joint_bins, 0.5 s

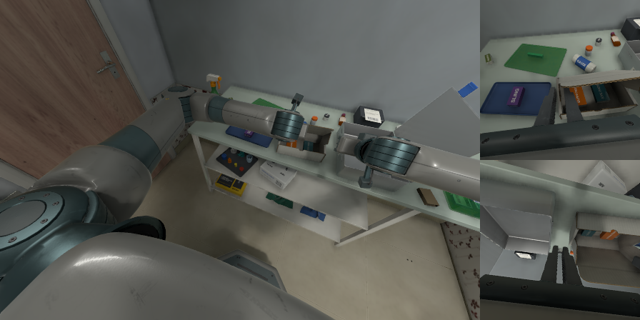R joints 82 43 -91 129 -149 82 86, 658 -154 836, 77 8 -64, -9 100 2, 10. L joints 77 25 -86 120 30 -100 94, 668 70 826, 75 7 -66, 11 -99 2, 18. Torso joints 549. Base. Camera 125 30 1267, 57 25 -78, 41 -91 0

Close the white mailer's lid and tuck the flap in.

147 121 140 64 232 101 58 0 137 122 134 155 143 95 141 48 128 128 128 128
